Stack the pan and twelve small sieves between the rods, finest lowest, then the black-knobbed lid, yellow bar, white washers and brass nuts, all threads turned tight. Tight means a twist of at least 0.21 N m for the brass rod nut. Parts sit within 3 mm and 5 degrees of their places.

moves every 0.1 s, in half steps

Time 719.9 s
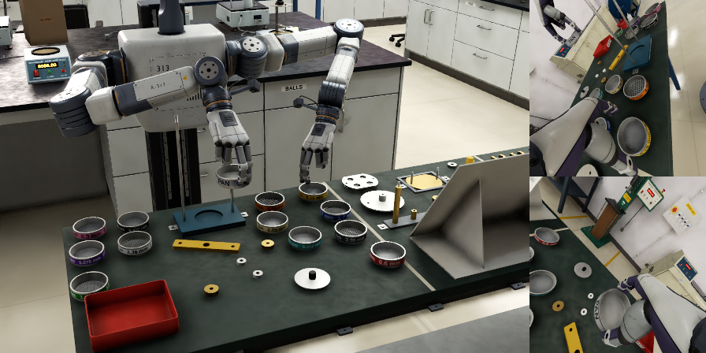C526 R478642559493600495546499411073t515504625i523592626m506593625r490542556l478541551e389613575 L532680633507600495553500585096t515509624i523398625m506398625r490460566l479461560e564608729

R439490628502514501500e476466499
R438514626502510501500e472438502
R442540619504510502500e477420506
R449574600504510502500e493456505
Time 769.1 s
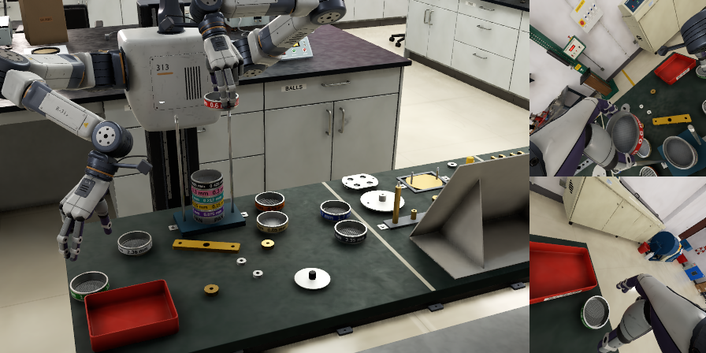C526 R401671524493600505449501414096t515491624i524602625m506603625r490540566l479539559e350594583 L469610592509600502467501595073t516496625i524407625m506409625r490457556l478459551e535565645

R486562488 L436546535t501481500i498510501m501509500
R499532497497502501500 L461582521
R503510499 L481610511
L493622505
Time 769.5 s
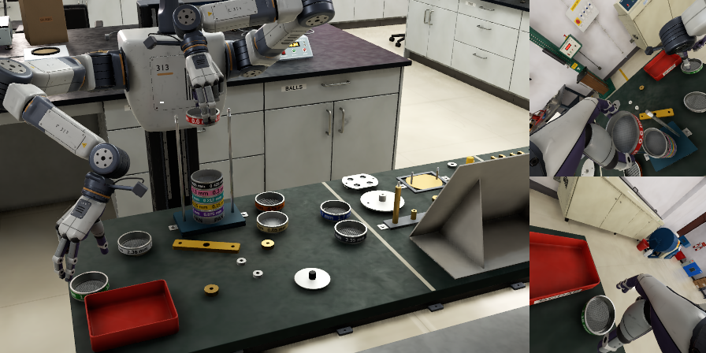C526 R399679522492600504447500415096t515491624i524602625m506603625r490540566l479539559e351599582 L460625597509600503467500595073t516496625i523407626m506409626r490457556l478459551e528567638

L497618501t501479499m500510499e492544463
L500594500
L499562502
L499530502
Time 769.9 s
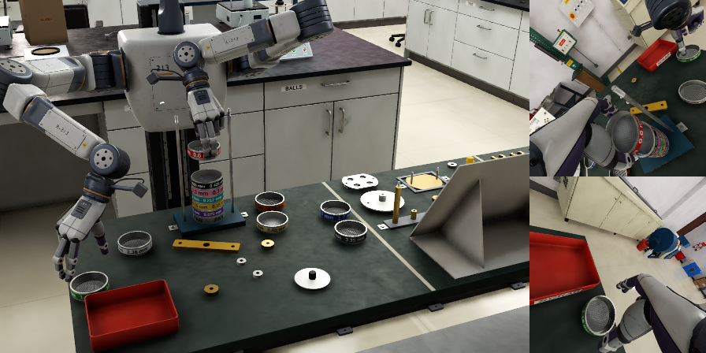C526 R399679522492600504447500415096t515491624i524602625m506603625r490540566l479539559e351599582 L459645597508600503467500595073t516496625i523407626m506409626r490457556l478459551e527575631

L500510500
hold
hold
L503520499
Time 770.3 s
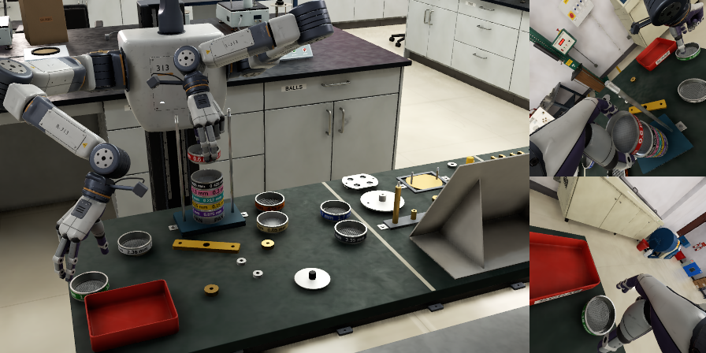C526 R399679522492600504447500415096t515491624i524602625m506603625r490540566l479539559e351599582 L459647597508600503467500595073t516496625i523407626m506409626r490457556l478459551e527576631

L504540500
L504550500
L502546501
L502534501t500479499i499511501m501510499e494512490
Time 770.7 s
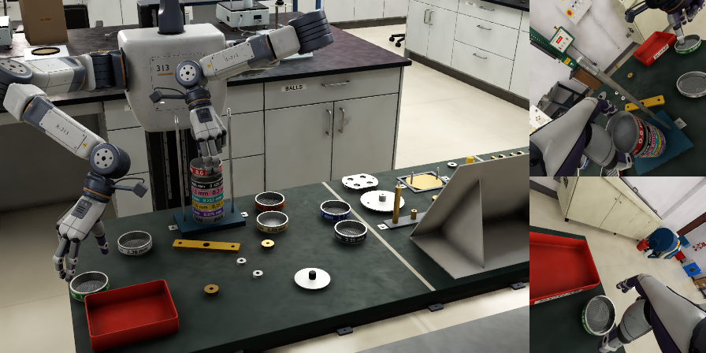C526 R399679522492600504447500415096t515491624i524602625m506603625r490540566l479539559e351599582 L460657597508600503467500595073t516496625i523407626m506409626r490457556l478459551e527581628

L500520500
L500514500
L500514500
L500510500
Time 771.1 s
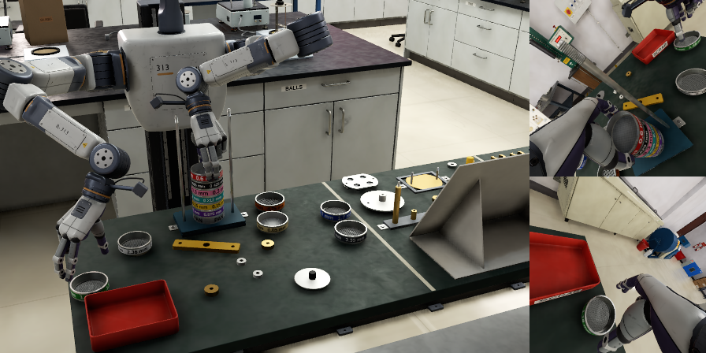C526 R399679522492600504447500415096t515491624i524602625m506603625r490540566l479539559e351599582 L460660597508600503468500595073t516496625i523407626m506409626r490457556l478459551e526583627

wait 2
Lt500484499i499508500m500508499
Lt500495500i500503500m500503500
Lt500501500i500499500m500499500
Lt500503500i500497500m500497500
Lt500504500i500495500m500495500
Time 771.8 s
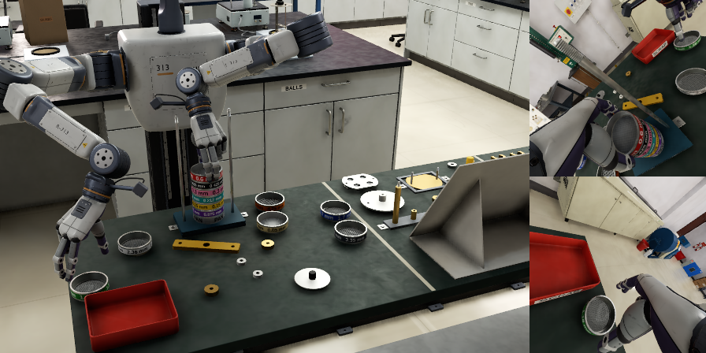C526 R399679522492600504447500415096t515491624i524602625m506603625r490540566l479539559e351598582 L460660597508600503467500595078t516499625i523405626m506407625r490457556l478459551e526583626

Lt500510500i500492500m500489500r500502503l500500503
Li500495500m500492500r500501503l500501503
Li500498500r500502506l501502506
Lr500500504l500501503
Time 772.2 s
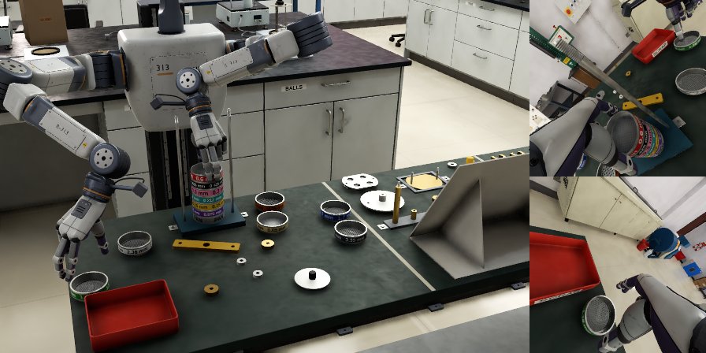C526 R399679522492600504447500415096t515491624i524602625m506603625r490540566l479539559e351598582 L460660597508600503467500595094t515508624i523399626m506398626r490459561l478460556e526583626

Lr500500504l500500503
L500496500r500500502l500500502
L500476500r500500502
L500448500
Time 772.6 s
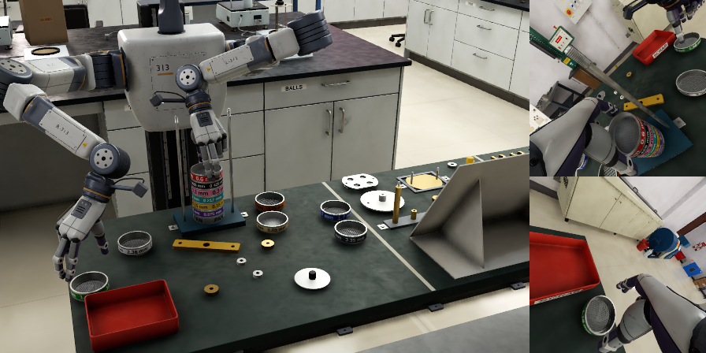C526 R399679522492600504447500415096t515491624i524602625m506603625r490540566l479539559e351599582 L460657597508600503467500595095t516508624i524398626m506398626r490459564l478460558e526582627

L500414500r500500501l501500501
R499500502 L500390500r500501501l501500501e511444541
L508378502500502500500e517442551
L518382504500506500500r500501501e529452554
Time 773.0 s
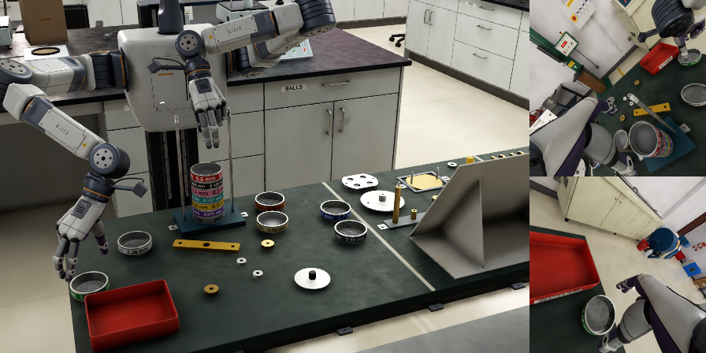C526 R399679522493600504447500415096t515491624i524602625m506603625r490540566l479539559e350599582 L461634597508600502468500595095t516508624i524398626m506398626r490460565l479461559e529572635

L537408507500512500500
L556444509500520500500
L579488512500528500500
L597522512500536500500
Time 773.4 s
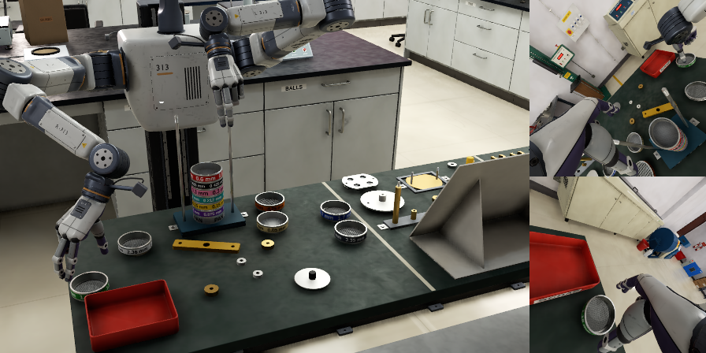C526 R399679522493600504447500415096t515491624i524602625m506603625r490540566l479539559e350598582 L474625600509600501485500599095t516508624i524398626m506398626r490460566l479461559e543571648

L602556505502542501500
L597578492500544500500
L580598477500544500500e569594574
L564610465500542500500e543582552
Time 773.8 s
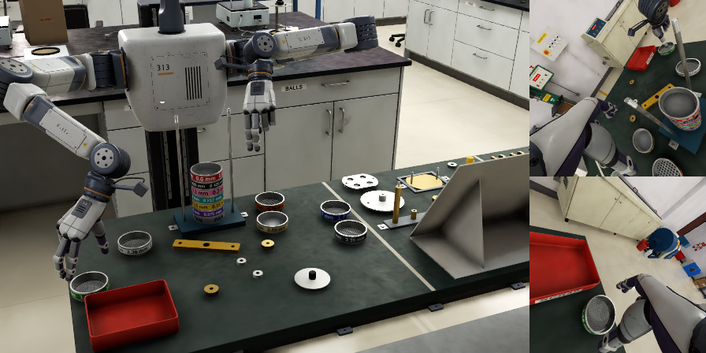C526 R400679522492600504447500415096t515491624i524602625m506603625r490540566l479539559e350598582 L493642597508600499516500599095t516508624i524398626m506398626r490460566l479461559e563591665

L552618458500536500500e529574532
L542622460498530499500e517564515
L527622471498522499500
L515616483498514499500
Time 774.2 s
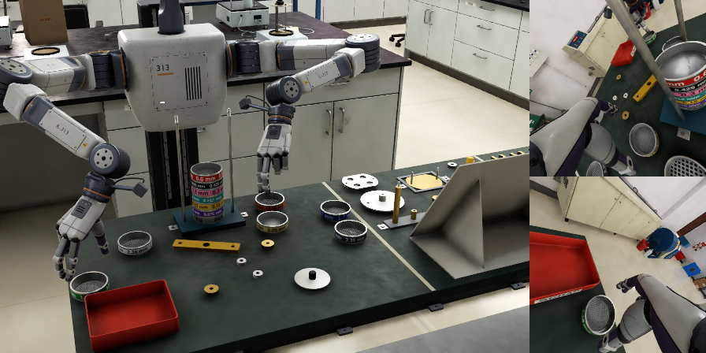C526 R399679522492600504447500415096t515491624i524602625m506603625r490540566l479539559e350599582 L501668590508600497536500593095t516508624i524398626m506398626r490460566l479461559e567605669

L506592492500506500500
L502564496
L498534499
hold
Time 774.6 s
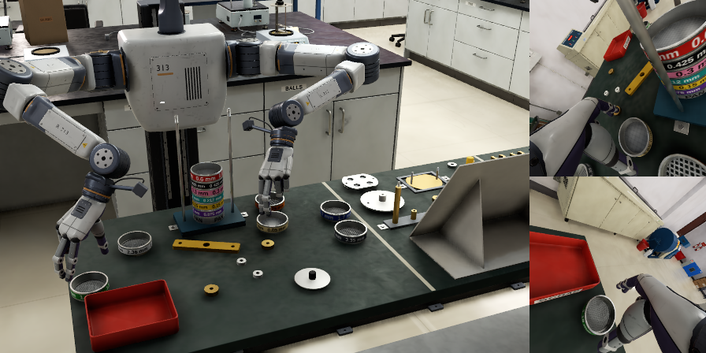C526 R399679522492600504447500415096t515491624i524602625m506603625r490540566l479539559e350599582 L501680589508600497537500593095t516508624i524398626m506398626r490460566l479461559e567612667

hold
hold
hold
L501516498
L499532497
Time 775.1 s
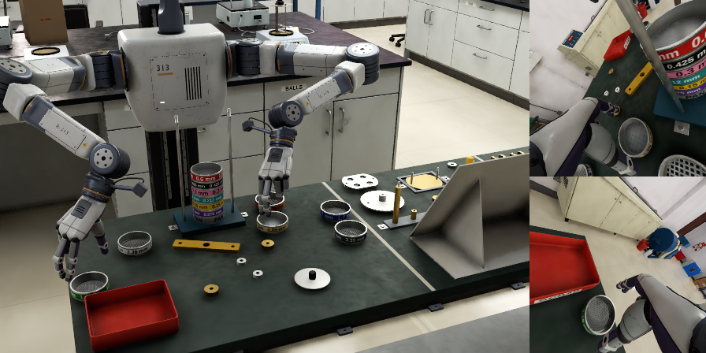C526 R399679522492600504447500415096t515491624i524602625m506603625r490540566l479539559e350599582 L501681589508600497537500593095t516508624i524398626m506398626r490460566l479461559e567613667

L499548497
L500554500t499494500i500503500m500505500e497522492
L500548500t499488500i500509500m500511500e497516492
L500532500i500510500m500511500
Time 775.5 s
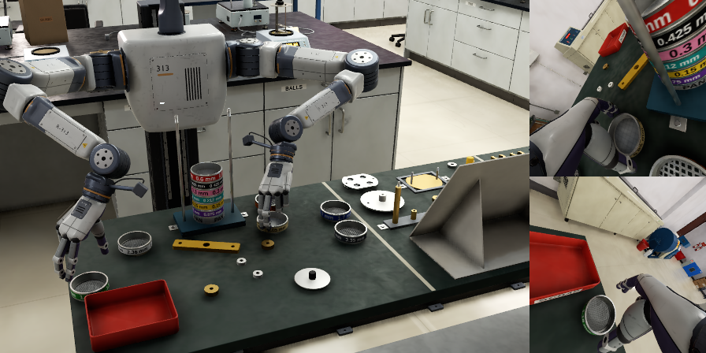C526 R399679522492600504447500415096t515491624i524602625m506603625r490540566l479539559e350599582 L501691589508600497537500593084t515502625i523403626m506403626r490460566l479461559e566617665

L499516502t500496500i500507499m500504500
Li500498500
Lt501490501i500500501m500504500r500500499
Lt501481500i500505501m500508499r500500497l500500497
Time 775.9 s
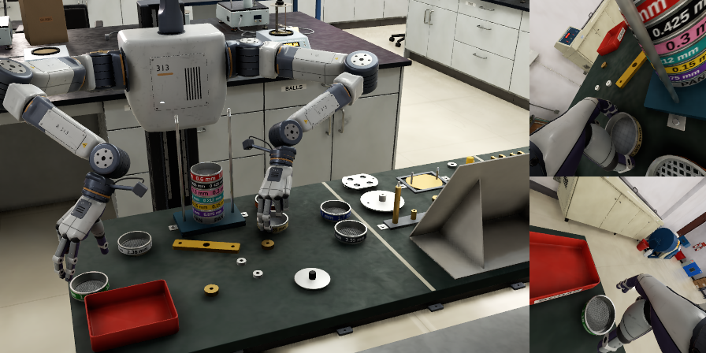C526 R399679522492600504447500415096t515491624i524602625m506603625r490540566l479539559e350599582 L501693589508600497537500593077t515498625i524406626m506407626r490460566l479461559e566618665

Lt501477499i499510501m500511499
Lm500512499r500500497l501500497
L501496498t500479499i499510500m500513499r500500497l501499498
L501474498l501499498
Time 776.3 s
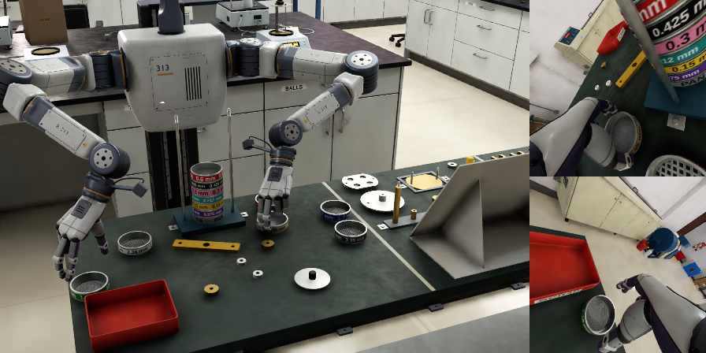C526 R399679522492600504447500415096t515491624i524602625m506603625r490540566l479539559e350599582 L501693589508600497537500593074t515496625i523407626m506407625r490460562l479460556e566618665

L499446497r500500497l500500498
L496410498l500500498
L493382496500498500500r500499497l500500498
R500500500 L484364492500494500500e496434498
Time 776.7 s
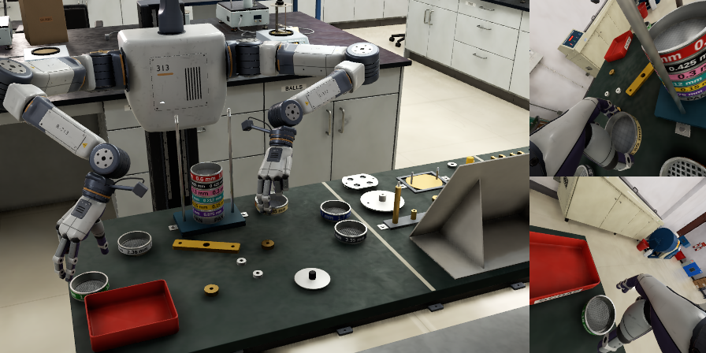C526 R399679522492600504447500415096t515491624i524602625m506603625r490540566l479539559e350599582 L501676588508600497536500593074t515496625i524407626m506407625r490460559l479460553e567611667

L473362487500490500500r500499498l500499498e484428479
L455366478500486500500e472428457
L441372471500480500500e458428440
L425384466501474498500r500499499e440424422
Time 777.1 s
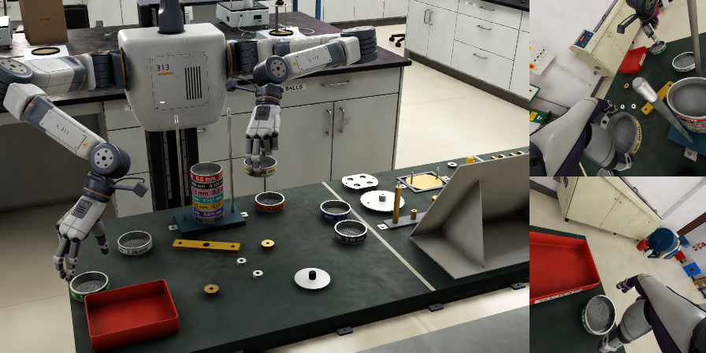C526 R399679522492600504447500415096t515491624i524602625m506603625r490540566l479539559e351599582 L492647584508600497527501596074t515496625i524407626m506407625r490459557l478459551e562596659

L414394467501468498500e425420417
L409394482500462500500e414414425
L411396503500460500500t500479499r500498499l500499500e411410445
L422400533500458500500e415410469
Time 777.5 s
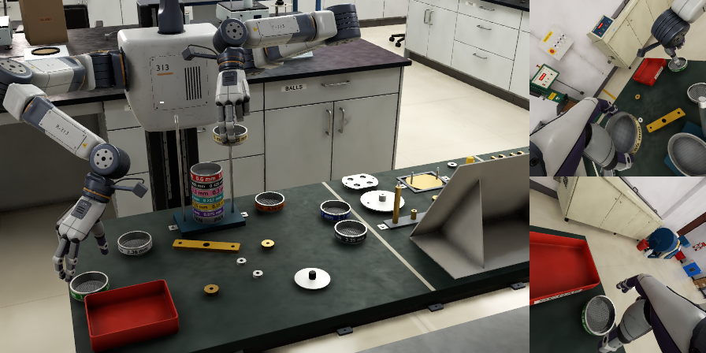C526 R399679522492600504447500415096t515491624i524602625m506603625r490540566l479539559e351598582 L474625581509600500501500600074t515496625i524407626m506407625r490458556l478458551e545578644

L433412556500460500500e425418490
L448442561500464500500e441436498
L462484555500472500500e454456498
L474534543500478500500
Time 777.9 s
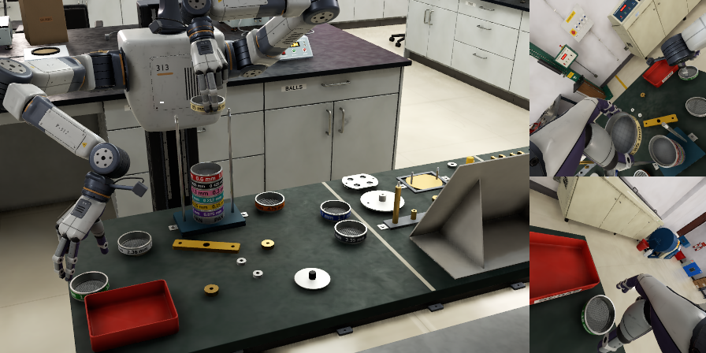C526 R399679522493600504447500415096t515491624i524602625m506603625r490540566l479539559e350599582 L462613592508600502475500597074t515496625i524407626m506407625r490457556l478458551e531564643

L482574531500484500500
L489604517502492501500
L494618508503496499500
L498598504
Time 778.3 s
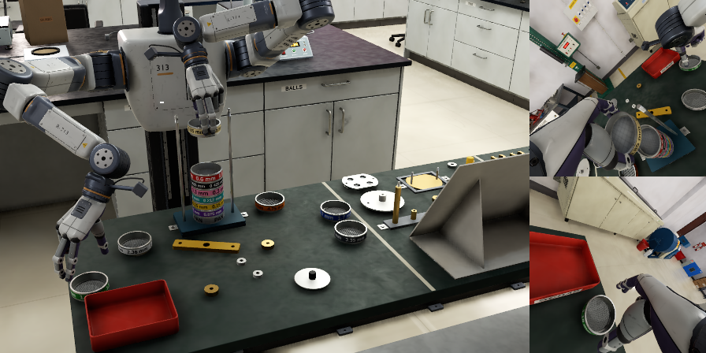C526 R399679522492600504447500415096t515491624i524602625m506603625r490540566l479539559e350599582 L459632597508600503467500594074t515496625i524407626m506407625r490457556l478458551e528569636

L499570502500500500500e493524479
L499534502
L499510502
hold
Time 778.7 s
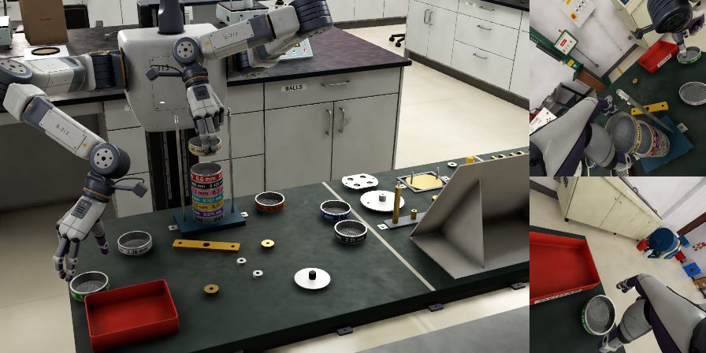C526 R399679522492600504447500415096t515491624i524602625m506603625r490540566l479539559e350599582 L459642597508600503467500594074t515496625i524407626m506407625r490457556l478458551e527572633

hold
hold
hold
R502516501e499516497 L500514500
R504534502e498534495 L500530500
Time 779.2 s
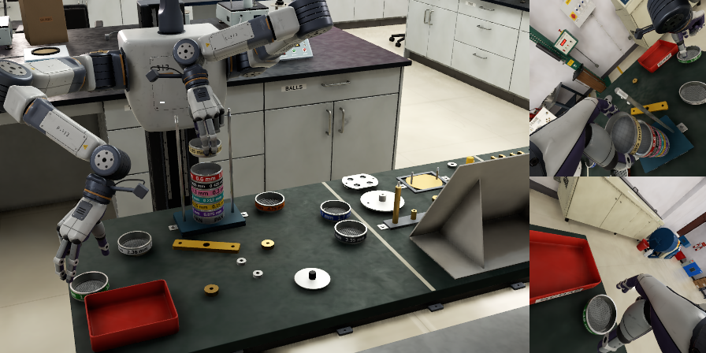C526 R400681522492600504447500415096t515491624i524602625m506603625r490540566l479539559e350600581 L459644597508600503467500594074t515496625i524407626m506407625r490457556l478458551e527573633

R502550501 L499544497
R501554498t500507500i500496500m500494500 L499546497
R500546500t500513500i500490500m500488500 L500538500
R499532502i500490500m500488500 L501524503
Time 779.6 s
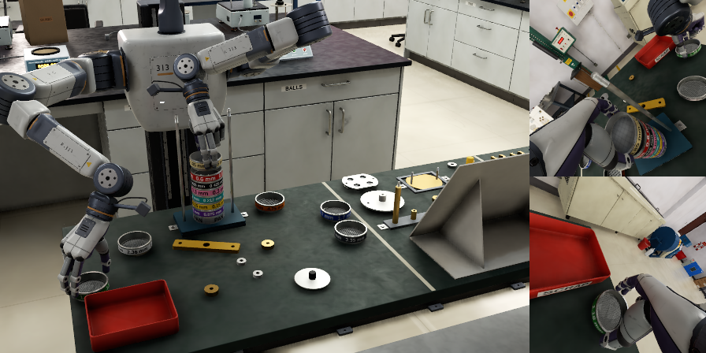C526 R400692522492600504447500415079t515501624i524595626m506594625r490540566l479539559e352607580 L459652597508600503467500594074t515496625i524407626m506407625r490457556l478458551e525577629

R499516502t500502500i500500499m500499500 L499514502
R500506500t500508501i500499500m500498500r500500498l500500499 L500512500
Rt500517501i499494501m500494500r500500497l500500497 L500512500
Rt501524499i499488501m500487499 L500510500
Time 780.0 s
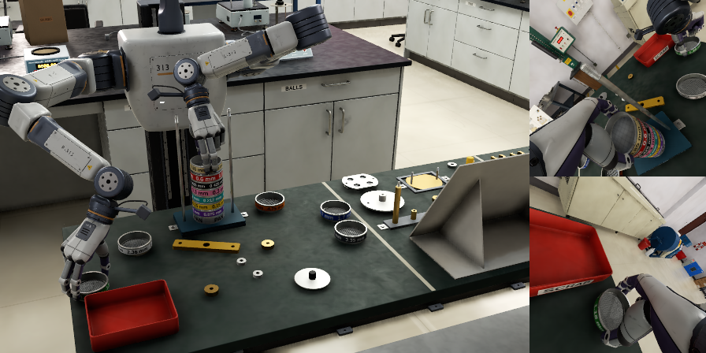C526 R400693522493600504447500415075t515504625i524594626m506594625r490540564l479539557e352608580 L459655597508600503467500594074t515496625i524407626m506407625r490457556l478458551e525579628

Ri499488501m500486499r500500497l501501497 L500506500
Rr500500497
Rl501501498
Rr500500497l500500498
Rl500500498 Lt499484500i500508501m501510500
Lt500495500i500503500m500503500
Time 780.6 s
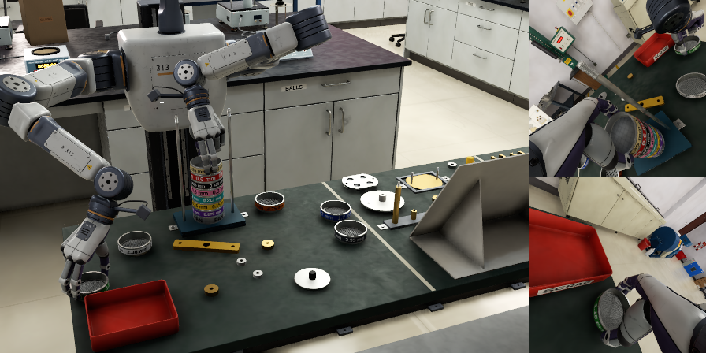C526 R400693522492600504447500415074t515504625i524593626m506593625r490540559l479540553e352608580 L459655597508600503467500594074t515496625i524407626m506407625r490457556l478458551e525579628

Rr500501498l500501498 Lt500501500i500499500m500499500
Lt500503500i499496500m499497500
Lt500504500i500495500m500495500
Rr500501499l500501499 Lt500511499i500493500m500491500r500502504l501502503
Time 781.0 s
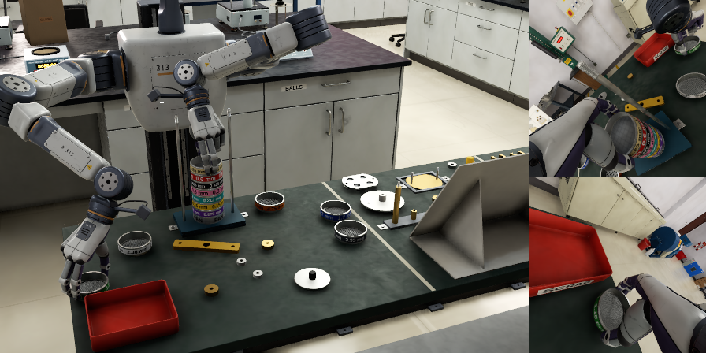C526 R400693522492600504447500415074t516504625i524593626m506593625r490541557l478541551e352608580 L459655597508600503467500594083t514501625i524402626m506403625r490457556l478458551e525579628

Lt501509500m500494500l501503504
Lr500502507l500501503
R500496500m500488499r500501499 Lr500501504l500501502
R500476500 Lm501500500r500500504l500500502
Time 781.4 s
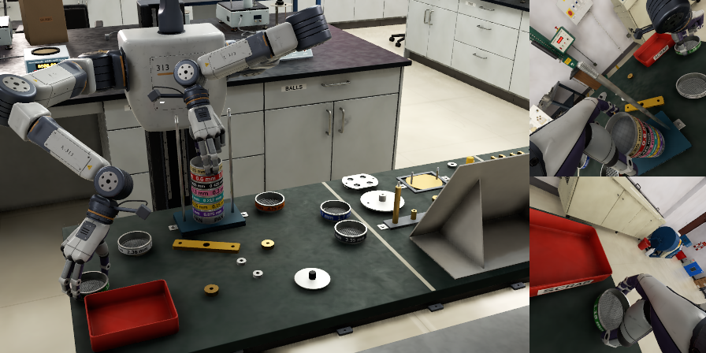C526 R400692522492600504447500415074t516504625i524593626m506593625r490542556l478542551e352608580 L459655597508600503467500594095t515508624i524398626m506398625r490459563l478460555e525579628

R502450501 L500496500r500500502
R509414509500496500500e486454511 L500476500r500500502l500500502
R520390519500492500500e487444514 L500450500r500500502
R535378533500486500500e488440516 L500418500l500500502
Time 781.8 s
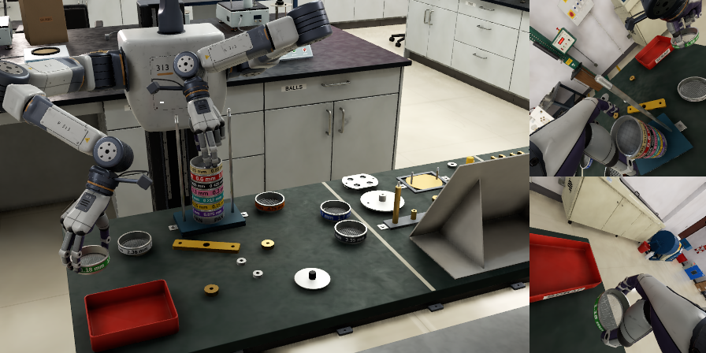C526 R403673525492600504451499413074t516504625i524593626m506593625r490542556l478542551e349600582 L459648597508600503467500594095t515508624i524398626m507398625r490459565l478460557e526576630

R546384547502480501500e492444516 L499398502r500501501
R558386555502476501500e499444515 L500394500
R563392562500474500500e506446514 L504410500l501501501
R570398566500470500500e511448514 L522432504500496500500
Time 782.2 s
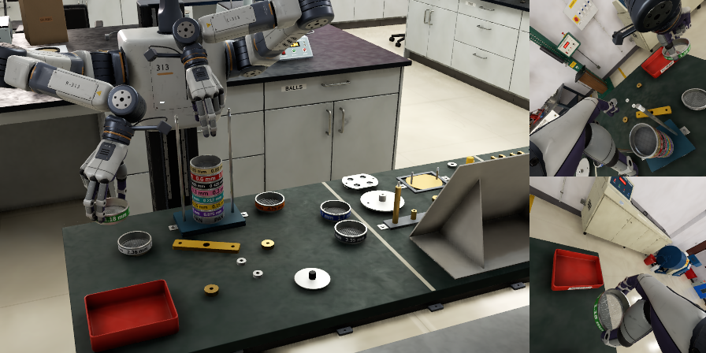C526 R415650537492600502467499406074t516504625i524593626m506593625r490542556l478542551e348588585 L460628597508600503467500594095t515508624i524398626m507398625r490460566l479461559e528568637

R571404568502470501500e518450513 L548454510500490500500
R574408572502470501500e525450512 L583474516500484500500
R576410573500468500500e528452511 L612492521500478500500
R576412577500468500500e530454512 L625514521500476500500
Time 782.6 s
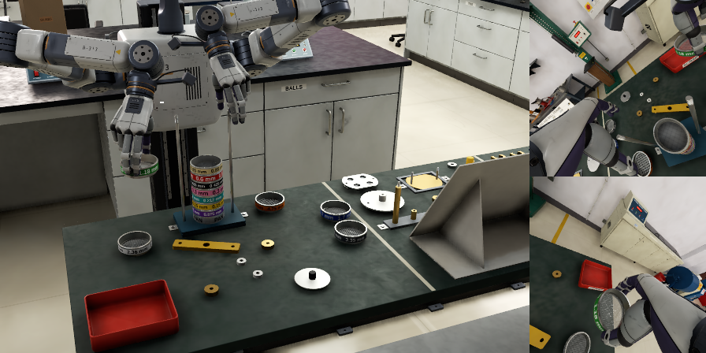C526 R430631552491600500489499401074t516504625i524593626m506593625r490542556l478542551e353578588 L478623601507600504455500589095t515508624i524398626m507398625r490460566l479461559e540567648

R574414581503470499500e535452515 L627534518500476500500
R572420584503470499500e539452517 L623554513501478498500
R571426588500470500500 L616566508501480498500
R570436599500470500500 L612576503501482498500e560562560
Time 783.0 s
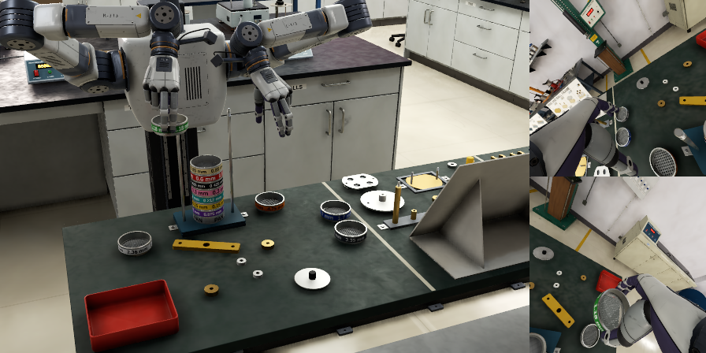C526 R445614570491600498511499401074t516504625i524593626m506593625r490542556l478542551e361568591 L504635603507600505441500581095t515508624i524398626m507398625r490460566l479461559e556579662

R566450606502470501500 L608580502500482500500e551562560
R557474606502474501500 L604586502500482500500e545564558
R547500599501478498500 L603590499498484499500e536564553
R536536578501484498500 L599594497499486497500
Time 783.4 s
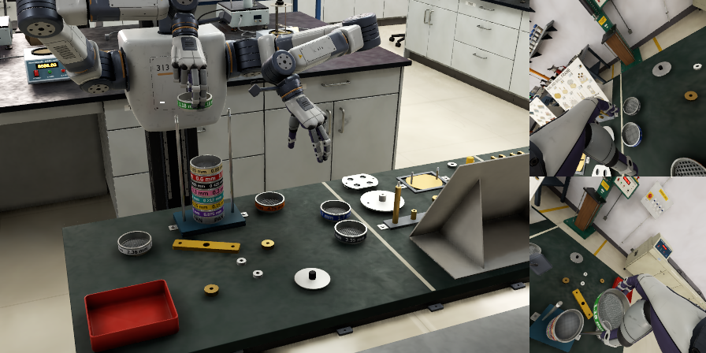C526 R457611592492600497529499404074t516504625i524593626m506593625r490542556l478542551e371561595 L526653603506600506432500573095t515508624i524398626m507398625r490460566l479461559e566592674

R526566553503488499500 L593596497499486497500
R514594527 L580600497500486500500
R505608509t500521499r499501500e528530476 L566598497500488500500
R501592503500500500500 L542580496
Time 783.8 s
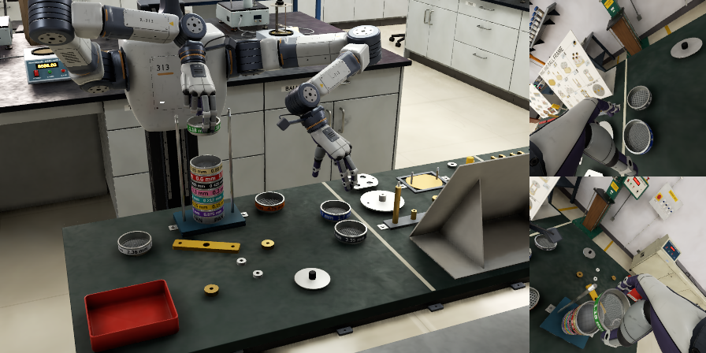C526 R459631597492600497533500405074t515504625i524593626m506593625r490543556l478542551e378564591 L542674603505600507426499567095t515508624i524398626m507398625r490460566l479461559e570603681

R499564502 L521556499
R499532502 L506530501
hold
R498500499
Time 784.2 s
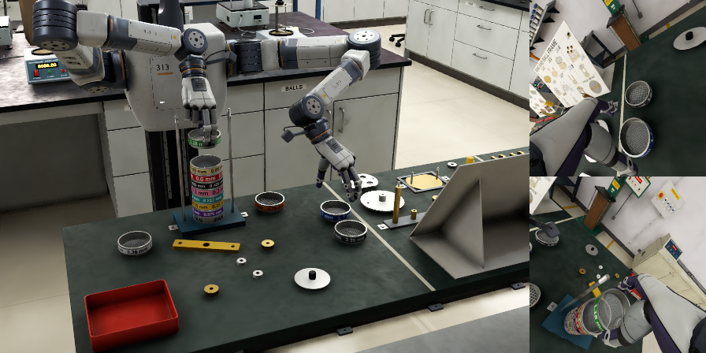C526 R459637597492600497533500406074t515504625i524593626m506593625r490543556l478542551e381567589 L544680603506600507426500567095t515508624i524398626m507398625r490460566l479461559e570606681

hold
hold
hold
R502514501 L499516497500498500500e497498488
R501530503 L498532495e496502480
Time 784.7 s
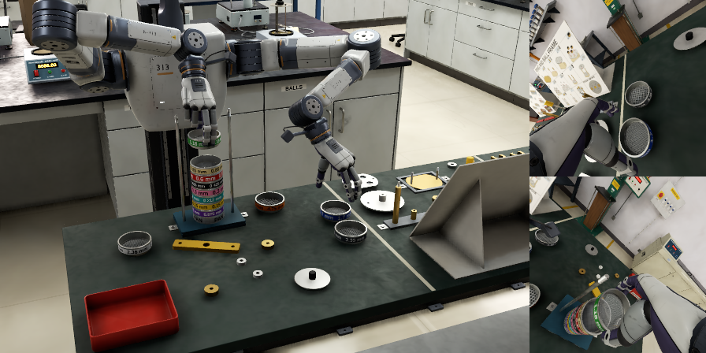C526 R459637597492600497533500405074t515504625i524593626m506593625r490543556l478542551e381568588 L543681603506600507425500567095t515508624i524398626m507398625r490460566l479461559e570606680

R501546503 L499548497e496514480
R500548500 L500554500t500494500i500505500m500506500e496518480
R500538500 L500546500t500488500i500511500m500512500
R501524503 L500532500i500510500
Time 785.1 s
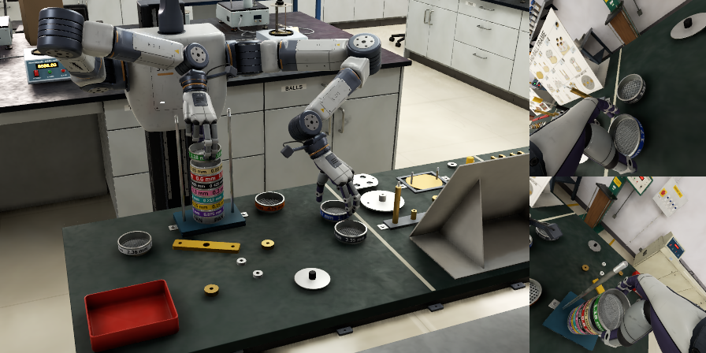C526 R459647597492600497533500405074t515504625i524593626m506593625r490543556l478542551e384572586 L543691602506600507425500566083t516502625i524404626m507404625r490460566l479461559e569609676

R500514500 L500518500t500495501i500501500m500502500
R500512500 Lt500489501i500502501m500503500r500499498l500499498
R501512498 Lt500480501i499506501m500507500r500500497l501500497
R501512498 Lt500480500i499509501m499509500l501500497
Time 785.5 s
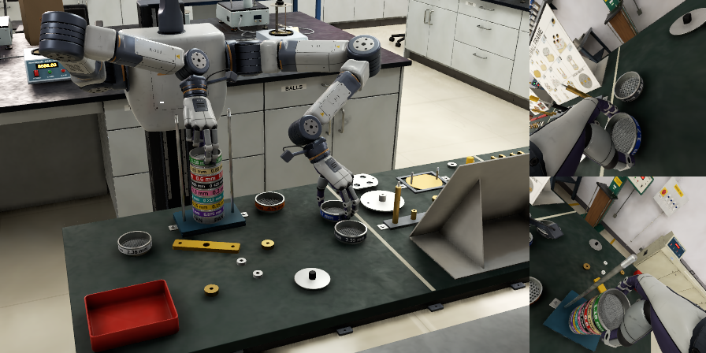C526 R459650597492600497533500406074t515504625i524593626m506593625r490543556l478542551e385573585 L543693602506600507425500566075t515497625i524407626m507407625r490460564l479461557e569610675

Lt501480499i499510500m499512499r500500497l501500498
Lr500500497l500500498
Lm500512499l500500498
Lr500500497l500500498
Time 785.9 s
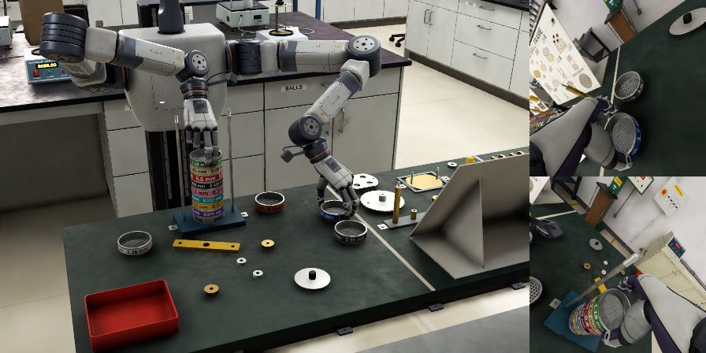C526 R459650597492600497533500406074t515504625i524593626m506593625r490543556l478542551e386574585 L543693602506600507425500566074t515496625i523408626m506407625r491460561l479461554e569610675

Rt500516500i500492501m500491500 L500496500l500499498
Rt500505500i500497500m500497500 L500474500r499500497l500499498
Rt500499500i500501500m500501500 L498446499
Rt500497500i500503500m500503500 L490412497
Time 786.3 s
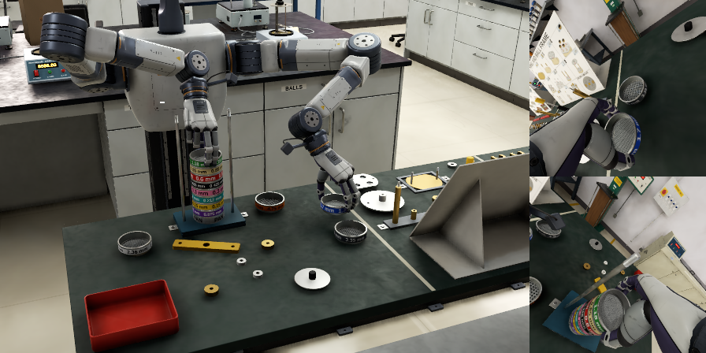C526 R459650597492600497533500406077t515502625i524594626m506594625r490543556l478542551e385574585 L543685602506600507425500566074t516496625i523408626m506408625r490460558l479460552e570608677

R500496500t500496500i500505500m500505500 L478386496500502500500t500480499m500511499r500499499l500499499e498458513
R500474500t500489499i500509499m500509500r500498503l500498504 L460374491500504500500e493450496
R498446499t500491500i500505500m500507500r500499503l500499503 L445372489500506500500e486444482
R496410498r500498506l501498506 L433376487500506500500r500498499l500499499e480440468
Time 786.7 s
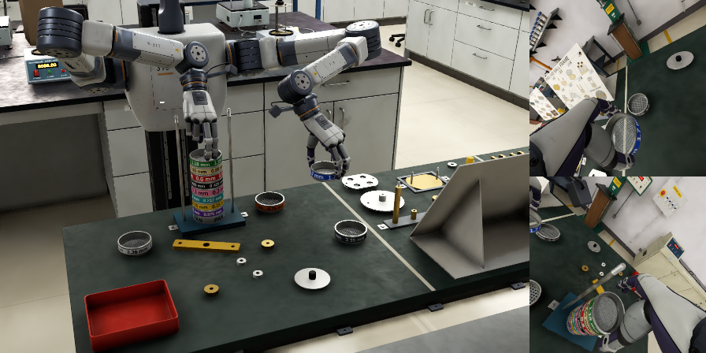C526 R459643597492600497533500405096t515492624i524603625m506602625r490542559l478540554e384571587 L534659601506600506427500569074t516496625i523408626m506408625r490459557l478459551e568599678

R491388496500498500500l501500503 L425378485501506498500e475434459
R474398489500496500500r500500504l500500503 L418384485501508498500e466432450
R454428480500494500500r500500502l500500502 L415388483502508501500e459428451
R427470462500490500500i500501500r500500502 L410392483502508501500
